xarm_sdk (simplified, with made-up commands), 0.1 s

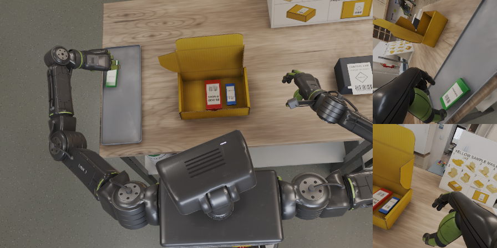R 405 -243 999, 13 34 -93, 99 -3 12, 63, tips 15 8 124, 24 85 125, 6 86 126, -10 41 65, -21 39 60. L 585 381 935, 40 -2 -92, 9 100 1, 42, tips 15 -8 124, 15 -86 125, 6 -43 74, -10 -40 66, -21 -40 59. Base. Camera -87 -12 2179, 32 8 -94, -4 -99 -10
right.set_servo_cartesian([405.3, -243.4, 999.3, 172.4, -20.0, 90.7])
right.set_gripper_position(558)
right.move_thumb(15.0, 7.6, 124.4)
right.move_index(23.8, 85.4, 125.1)
right.move_middle(6.0, 85.9, 125.7)
right.move_ring(-10.0, 40.7, 65.5)
right.move_little(-21.2, 39.5, 59.6)
left.set_servo_cartesian([585.0, 381.2, 935.4, 179.3, 23.7, 174.8])
left.set_gripper_position(369)
left.move_thumb(14.6, -8.0, 124.4)
left.move_index(14.6, -85.9, 125.4)
left.move_middle(6.4, -43.4, 74.3)
left.move_ring(-10.0, -40.0, 66.1)
left.move_little(-21.2, -39.6, 59.1)
base.move(0.0, 0.0, 0.0)

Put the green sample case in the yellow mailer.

right.set_servo_cartesian([405.4, -243.5, 999.4, 172.5, -20.0, 90.7])
right.set_gripper_position(557)
right.move_thumb(14.9, 8.4, 124.4)
right.move_middle(6.0, 86.2, 125.2)
right.move_ring(-10.0, 40.7, 65.3)
right.move_little(-20.8, 39.5, 59.5)
left.set_servo_cartesian([585.1, 380.6, 933.0, 179.0, 23.7, 174.8])
left.set_gripper_position(355)
left.move_thumb(14.5, -10.1, 124.4)
left.move_index(14.7, -83.5, 125.4)
left.move_middle(5.7, -43.6, 74.2)
left.move_ring(-10.0, -39.9, 66.0)
left.move_little(-21.4, -39.6, 58.4)
base.move(0.1, -0.2, 0.0)
